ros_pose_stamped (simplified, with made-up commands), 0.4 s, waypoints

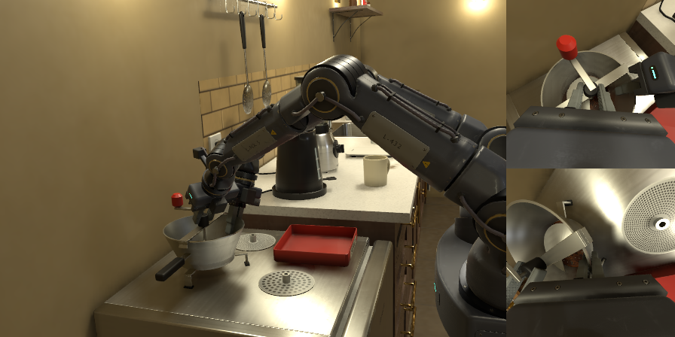R 675 -110 81, 18 34 -92, -44 -81 -38, 4. L 713 -34 141, 52 -41 -75, -62 -79 0, 27. Base. Camera 178 973 516, 36 -91 -23, -93 -35 -6
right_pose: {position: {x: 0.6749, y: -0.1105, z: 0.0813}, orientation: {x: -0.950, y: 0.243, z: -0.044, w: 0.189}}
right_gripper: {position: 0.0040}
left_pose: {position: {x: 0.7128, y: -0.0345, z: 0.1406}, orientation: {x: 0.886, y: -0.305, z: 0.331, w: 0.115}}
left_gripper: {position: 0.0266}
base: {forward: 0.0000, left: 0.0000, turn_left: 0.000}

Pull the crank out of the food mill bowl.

right_pose: {position: {x: 0.6749, y: -0.1106, z: 0.0803}, orientation: {x: -0.952, y: 0.237, z: -0.047, w: 0.190}}
right_gripper: {position: 0.0000}
left_pose: {position: {x: 0.7125, y: -0.0345, z: 0.1427}, orientation: {x: 0.885, y: -0.306, z: 0.331, w: 0.116}}
left_gripper: {position: 0.0001}
base: {forward: 0.0000, left: -0.0001, turn_left: 0.000}
